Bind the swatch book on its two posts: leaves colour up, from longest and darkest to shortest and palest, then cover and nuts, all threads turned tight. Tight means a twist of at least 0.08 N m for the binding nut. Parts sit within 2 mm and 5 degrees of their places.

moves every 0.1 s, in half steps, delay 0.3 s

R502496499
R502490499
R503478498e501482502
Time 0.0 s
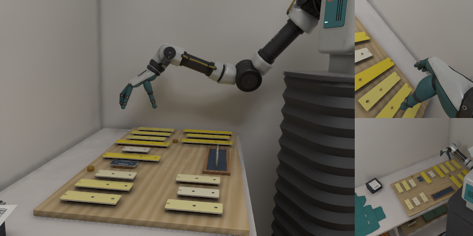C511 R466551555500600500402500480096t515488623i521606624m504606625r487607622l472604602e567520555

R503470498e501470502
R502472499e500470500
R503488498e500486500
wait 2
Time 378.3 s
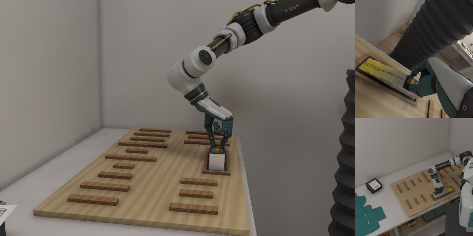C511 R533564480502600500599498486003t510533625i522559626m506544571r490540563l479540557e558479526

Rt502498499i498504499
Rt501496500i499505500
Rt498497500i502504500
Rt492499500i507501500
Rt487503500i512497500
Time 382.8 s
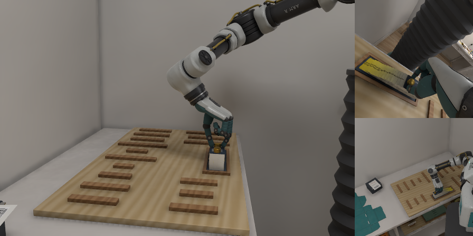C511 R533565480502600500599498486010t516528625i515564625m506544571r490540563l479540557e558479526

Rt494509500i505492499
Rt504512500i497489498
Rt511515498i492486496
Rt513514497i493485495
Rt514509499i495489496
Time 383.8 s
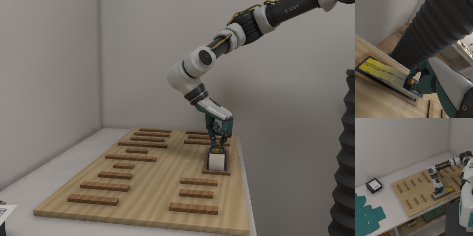C511 R533564480502600500599498486000t505536625i526556626m506544571r490540563l479540557e558479526

Rt512517494i496485494
hold
hold
Rt502498499i498503500
Rt502496499i499506500
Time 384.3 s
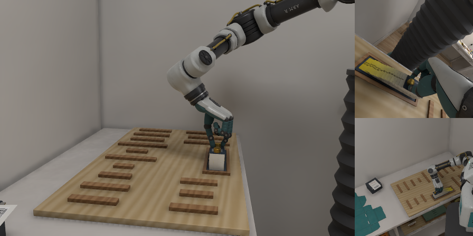C511 R533565480502600500599498486005t512532625i518560626m506544571r490540563l479540557e558479526

Rt500496500i501505500
Rt494499500i506502500
Rt488503500i511498500
Rt486507500i512494500
Rt491508500i508493500
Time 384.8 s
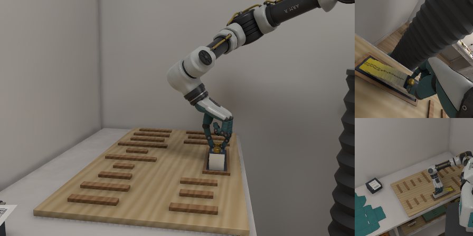C511 R533565480502600500599498486012t515528625i517565626m506544571r490540563l479540557e558479526

Rt500510499i501490498
Rt509513498i494486496
Rt513515497i492484494
Rt514508499i494489496
Rt514508499
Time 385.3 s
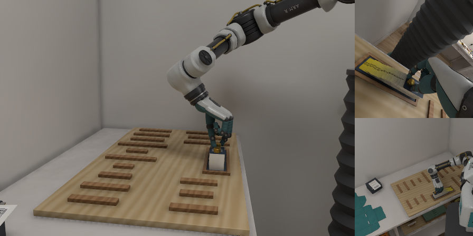C511 R533565480502600500599498486000t502537625i529556625m506544571r490540563l479540557e558479526

Rt514509498i495489495
Rt513511497i494488495
Rt513513496i494488494
Rt513514495
Ri496486494
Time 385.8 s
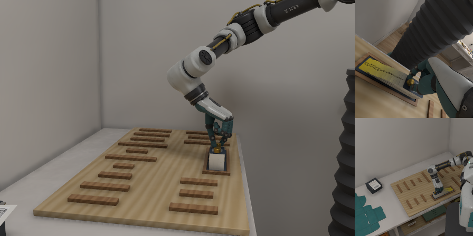C511 R533564480502600500599498486000t506535625i526556626m506544571r490540563l479540557e558479526

Rt511517494
hold
Rt502499500i499502500
Rt500497500i500505500
Rt500496500i501505500
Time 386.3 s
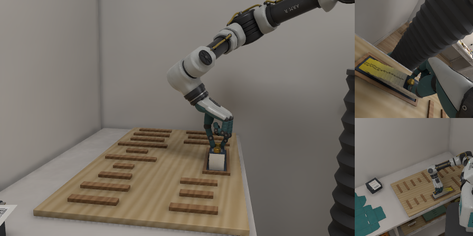C511 R533565480502600500599498486005t512532625i519560626m506544571r490540563l479540557e558479526

Rt497498499i504502499
Rt492501500i508499500
Rt488505500i510495500
Rt490507500i509494500
Rt497509499i503492499
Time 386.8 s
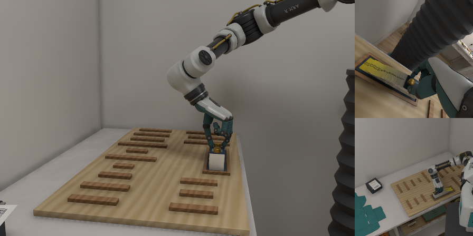C511 R533565480502600500599498486011t513528625i519565626m506544571r490540563l479540557e558479526

Rt506512499i496488498
Rt513515498i492485495
Rt515509499i493489496
hold
hold
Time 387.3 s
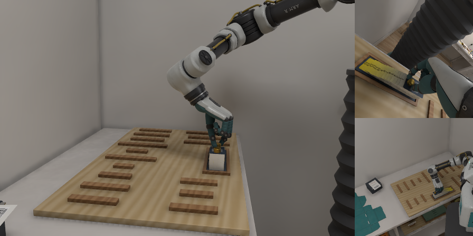C511 R533565480502600500599498486000t503538625i528555625m506544571r490540563l479540557e558479526

Ri497489496
Ri497489496
hold
hold
Ri496488495
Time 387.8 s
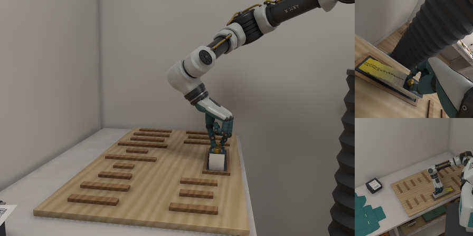C511 R533564480502600500599498486001t507535626i526557626m506544571r490540563l479540557e558479526

Rt511512497
Rt508516496i496486494
Rt503510497i498491496
Rt497502499i502500499
Rt495498499i503504500
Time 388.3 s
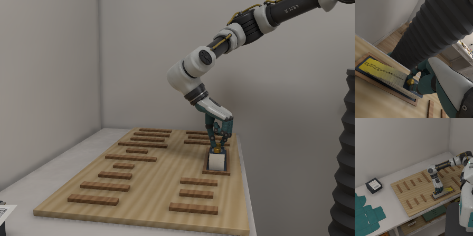C511 R533564480502600500599498486001t508534626i525557626m506544571r490540563l479540557e558479526

Rt498496500i501505500
Rt503494500i496506500
Rt508494500i491505500
Rt510495500i490504500
Rt499501500i501500500
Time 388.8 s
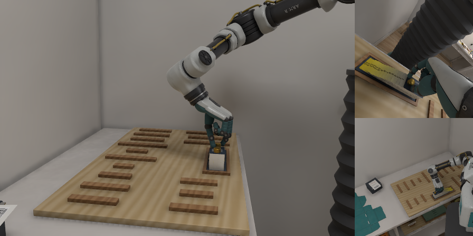C511 R533565480502600500599498486004t503533625i528561625m506544571r490540563l479540557e558479526

Rt503500500i497501500m500500503r500500502l500500501
Rt504499500i496501500l500499503
Rm500500503r500500502
R501498497500508500500i497501500
R501498497500518500500
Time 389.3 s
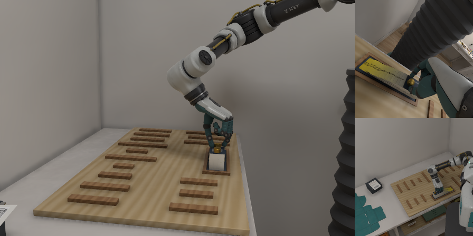C511 R533565480502600500599498486010t510529625i520565625m506543572r490540564l479540557e558479526

R499496498500524500500
R499496498500526500500
R501496497500518500500
R502496499500508500500
R502496499
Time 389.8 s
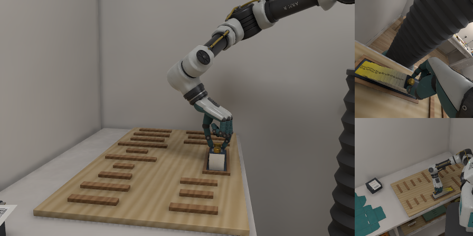C511 R532565480502600500596498473013t515527625i515566625m506543574r490540566l479539560e557474526

hold
Rt500504500i500498500
Rt500507500i500495500
Ri500495500
Rt500506500i500494500
Rt500504499i500497499
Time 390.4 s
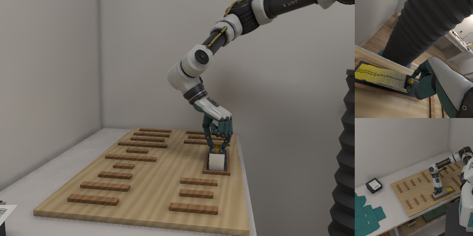C511 R532565480502600499594498467013t515527625i515566625m506543574r490540566l479539560e555470526

Rt501510497i501492497m500500498r500500499l500500499
Rt501515495i502486495m500500497r500500497l501500497
Rt502517494i503484495
Rt502517494m500500497r500500497
Rm500500497r500500497l500500497
Ri502484494m500500497
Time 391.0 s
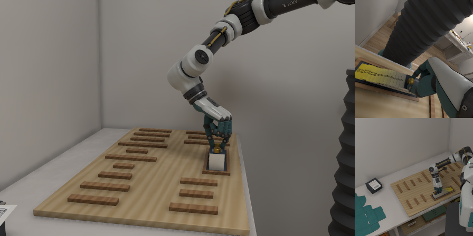C511 R532565480502600499594498467005t515532625i515562625m506544573r490540565l479539558e555470526

Rm500500497r500500497
Rm500500497r500500497l500501498
hold
Rm500500497r500501498l500501498
hold
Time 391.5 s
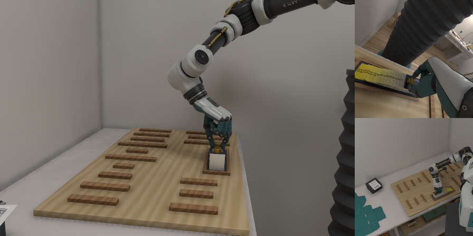C511 R532565480502600499594498467005t515533624i515562625m506544568r491540560l479539554e555471526

hold
Rm500501498r499501499l500501499
hold
hold
Rr500501499l500501499
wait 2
Rt501513496i502488496m500500501r500500501l500500501
Rt500499500i500501500m500500502r500499502l500499502
Rt500495500i501505500m500500503r500499503
Rt495496500i504503500l501499502
Rt490500500i509500500m500500502r500500502
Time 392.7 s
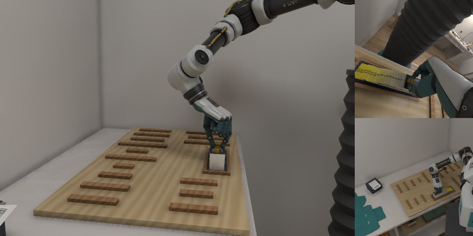C511 R532565480502600499594498467005t515533624i515562625m507545563r490542557l478542551e555471526

Rt487505500i511496500m500500502r500500502l501500502
Rt490506500i510494500
Rt498509500i503492499m500500502r500500502
Rt507512499i497488497l500500501
Rt513516497i493484495
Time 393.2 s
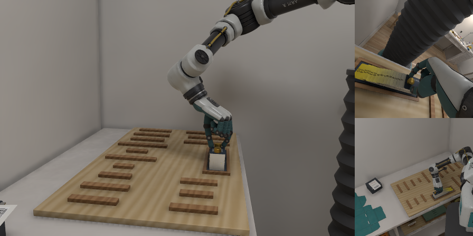C511 R532565480502600499594498467007t503532625i526563625m507545567r490541560l479541554e555470526

Rt514509498i494488496
Rt513509498m500500501
Rt513510498i495488495
Rt512512496i495487494
Rt512513495i495487494r500499501
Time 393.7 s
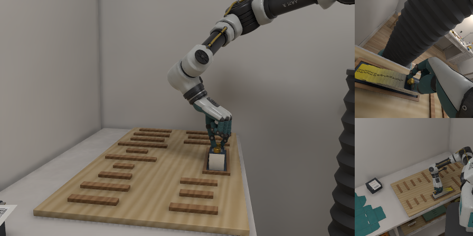C511 R532565480502600499594498467000t505539625i526558625m507545569r490541562l478541555e555470526

Rt512515494i495486494l500500501
Ri496485494
Rt510517494
hold
Rt503500499i499501500
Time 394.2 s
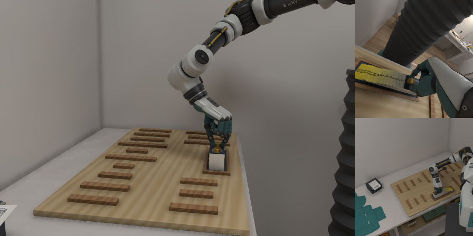C511 R532565480502600499594498467003t510534625i521561626m507545569r490540562l478541556e555471526

Rt502497499i499504500
Rt501495500i499505500
Rt498497500i501503500
Rt492499500i506501500
Rt487504500i511497500
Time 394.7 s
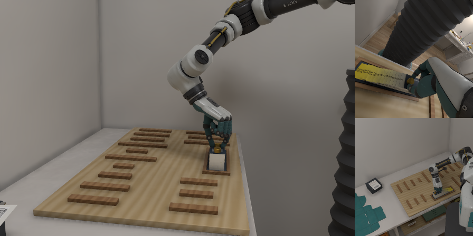C511 R532565479502600499594498467007t515532624i516563626m507545570r490540563l478541556e555471526

Rt487507500i512494500
Rt493508500i507492499
Rt503511499i499489498
Rt511515498i494485496
Rt513515497i493484495
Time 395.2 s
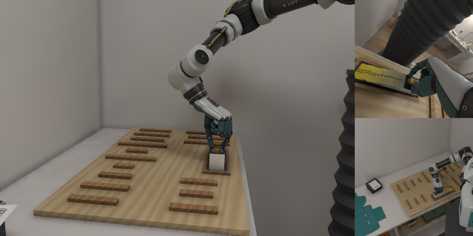C511 R532565480502600499594498467005t502533625i528562626m507545570r490540563l478541556e555470526

Rt513509499i494489496
Rt513509498
Rt514510497i495488495
Rt513513495i496487494
Ri495486493
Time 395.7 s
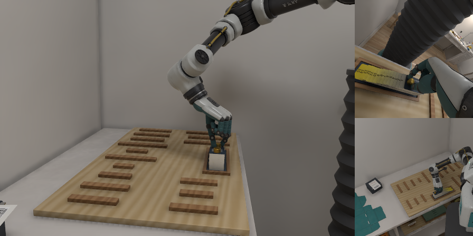C511 R532565480502600499594498467000t505538625i525558626m507545570r490540563l478541556e555470526

Rt512516494
Ri497484494
Rt509518493
hold
Rt502498500i498502500
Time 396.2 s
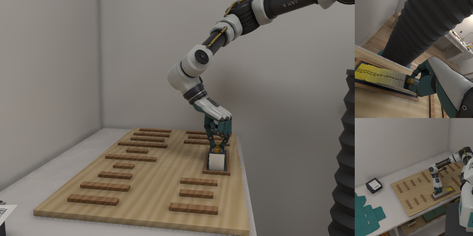C511 R532565479502600499594498467004t512534625i518561625m507545570r490540563l478541556e555471526

Rt502495500i498505500
Rt501495500
Rt496498500i504502500
Rt489502500i510499500
Rt487506500i513495500
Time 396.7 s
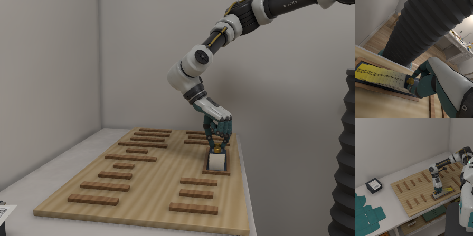C511 R532565480502600499594498467009t515530625i515565626m507545570r490540563l478541556e555471526

Rt490507499i509493499
Rt499509499i502491498
Rt508513498i496487496
Rt512515497i493484495
Rt513509499i494488497
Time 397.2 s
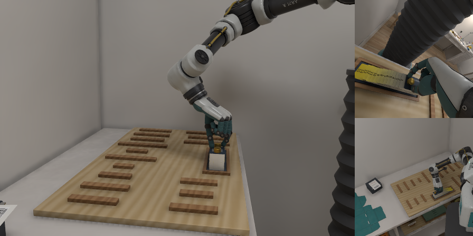C511 R532565480502600499594498467003t501535624i528560625m507545570r490540563l478541556e555470526

Rt513509499
Rt513510498i495488495
Rt513511496
Rt513512495i495486493
Rt513513495
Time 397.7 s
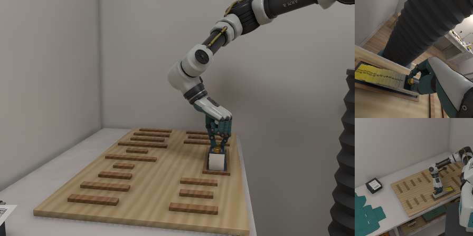C511 R532564479502600499594498467000t506538625i525559626m507545570r490540563l478541556e555470526

Ri497485494
Rt514515495
Ri500486495
Rt507496501i498503501
Rt507492501i498506500
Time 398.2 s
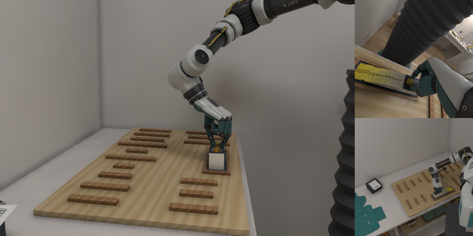C511 R532565479502600499594498467000t508537624i518559625m507545570r490540563l478541556e555471526

Rt506492501i498507500
Rt500496500i502504499
Rt492500500i508501500
Rt487504500i512496500
Rt488507500i512494500
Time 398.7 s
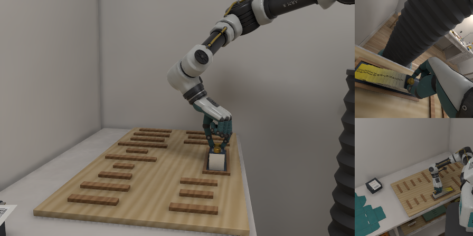C511 R532565480502600499594498467010t515530625i515565625m507545570r490540563l478541556e555471526

Rt495508500i505492500
Rt505512499i498489498
Rt512515497i493484495
Rt514510499i494488496
Rt513509498
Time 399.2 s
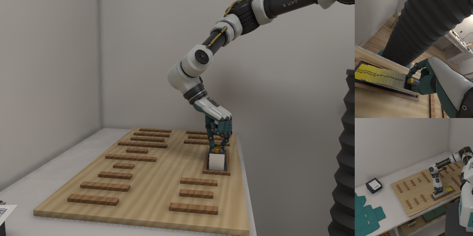C511 R532565480502600499594498467001t502536625i529559625m507545570r490540563l478541556e555470526

Ri495488496
Rt513511497i495488495
Rt513512496i494487494
Rt514513495
Ri496486494
Rt513515494i497485494
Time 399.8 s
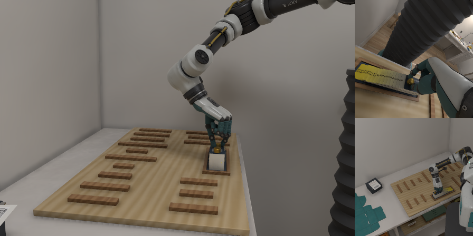C511 R532565480502600499594498467000t506537625i525559626m507545570r490540563l478541556e555470526

hold
Rt508496500i498503500
Rt507493501i499505500
Rt506492501i499507500
Rt502495501i500504500
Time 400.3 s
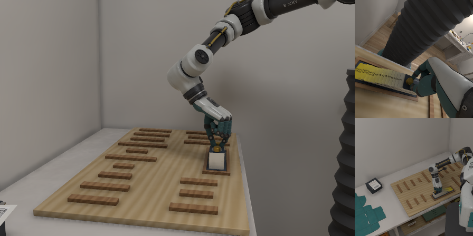C511 R532565479502600499594498467000t509537623i517559625m507545570r490540563l478541556e555471526

Rt494499500i505502500
R503496498t489503500i511498500
Rt487506500i513494500
Rt492507500i509493500
Rt501510500i501490499
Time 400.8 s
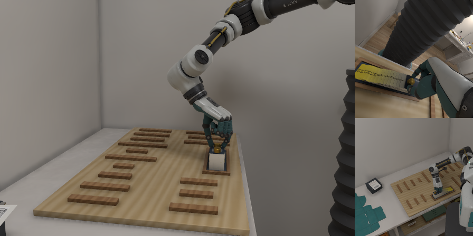C511 R532565480502600499594498467011t515529625i515566625m507545570r490540563l478541556e555470526

Rt509514498i494486496
Rt512516497i492484495
Rt513510498i494489496
Rt513509498
Rt514510497i496489495
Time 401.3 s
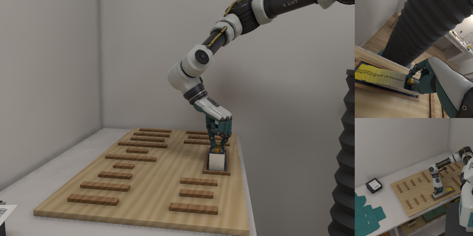C511 R532565480502600499594498467000t504538625i527557625m507545570r490540563l478541556e555470526

Rt514512496i495488494
Rt514513495i495487494
Rt514514495
Ri497486494
Rt513516494
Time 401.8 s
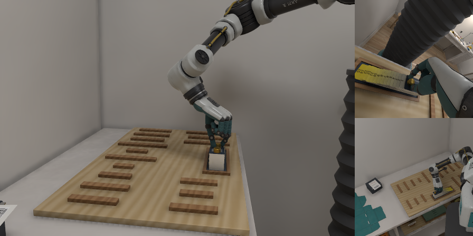C511 R532565480502600499594498467000t505537624i523558625m507545570r490540563l478541556e555470526

hold
Rt507496501i498503501
Rt506492501i498507501
Rt505492501
Rt499496500i503503499
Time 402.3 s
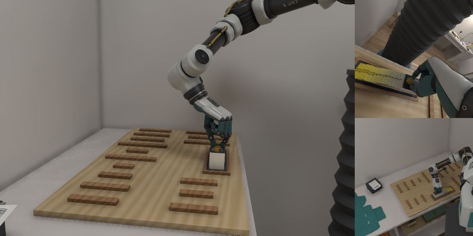C511 R532565479502600499594498467000t510537623i517559625m507545570r490540563l478541556e555470526

Rt491501500i509500499
Rt487505500i513496500
Rt488507500i511494500
Rt497509500i504492500
Rt506512499i496488497
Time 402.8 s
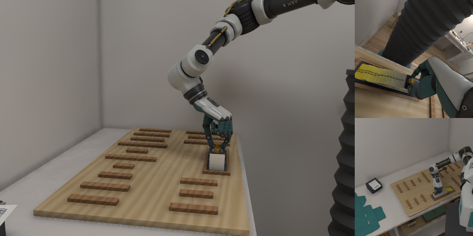C511 R532565480502600499594498467011t511529624i519565625m507545570r490540563l478541556e555470526

Rt513515497i493484495
Rt514509499i494488496
Rt514509498
Ri494488495
Rt513511496
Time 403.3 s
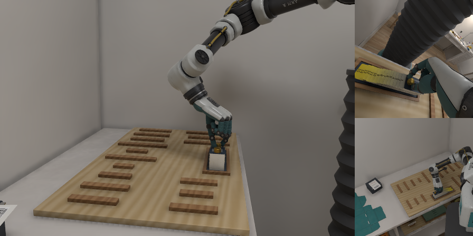C511 R532565480502600499594498467000t504539624i527557625m507545570r490540563l478541556e555470526

Rt514512496i495487494
Rt514514495i496486494
Rt514515495i496486494
Rt513515494
hold
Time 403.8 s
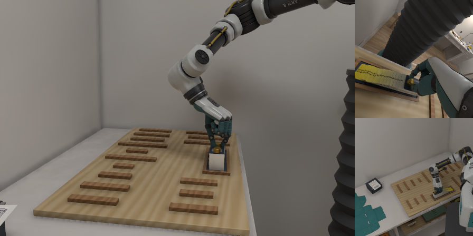C511 R532565480502600499594498467000t506536624i522559626m507545570r490540563l478541556e555470526

Rt507496501i498503500
Rt507492501i499506500
Rt506491501i499507500
Rt501495500i501504500
Rt493499500i507501500
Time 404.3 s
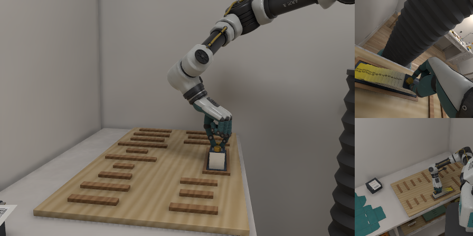C511 R532565479502600499594498467003t511535624i515561625m507545570r490540563l478541556e555470526

Rt487504500i511497500
Rt487507500i512494500
Rt493508500i506492500
Rt503511499i499489498
Rt511515498i494485496
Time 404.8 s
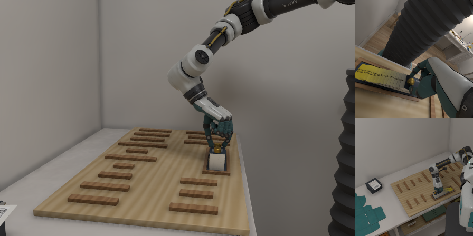C511 R532565480502600499594498467011t508529624i522566625m507545570r490540563l478541556e555470526

Rt513515497i494484494
Rt514509499i495489496
Rt514509498
Ri494489495
Rt514511497
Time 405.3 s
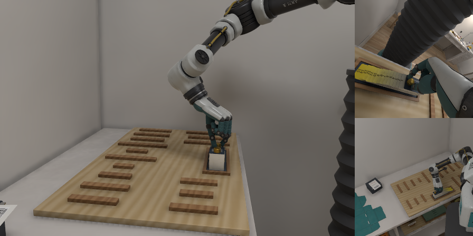C511 R532565480502600499594498467000t504539624i527557625m507545570r490540563l478541556e555470526

Rt514511496i495487494
Rt515512495i496487494
hold
Rt514513496i498487495
hold
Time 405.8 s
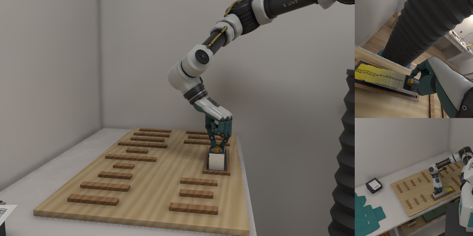C511 R532565479502600499594498467000t505538624i521559625m507545570r490540563l478541556e555470526

Rt507494502i498505501
Rt505490502i500508501
Rt503490501i501507500
Rt498496500i505502500
Rt492502500i509498500
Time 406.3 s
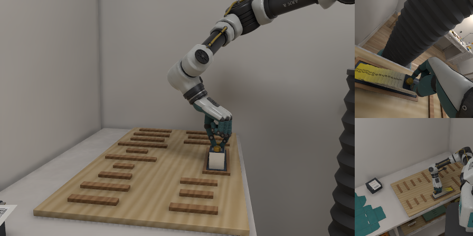C511 R532564479502600499594498467000t508538623i517559625m507545570r490540563l478541556e555471526

Rt490505500i510495500
Rt493507500i507494500
Rt500509500i501492499
Rt508513499i495487497
Rt513515497i493484494
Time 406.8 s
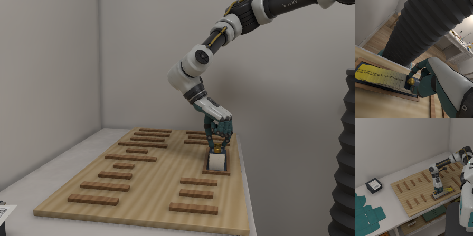C511 R532565480502600499594498467006t503532625i527562625m507545570r490540563l478541556e555470526

Rt514509499i494488496
Ri495489496
Rt513508498
Rt513510497
Rt513511497i495488495
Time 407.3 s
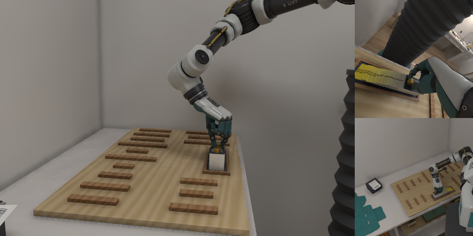C511 R532565480502600499594498467000t504540624i526557625m507545570r490540563l478541556e555470526

Rt513512497
Ri496487494
Rt513513496i497487494
Rt513513496
Rt502497500i500502500
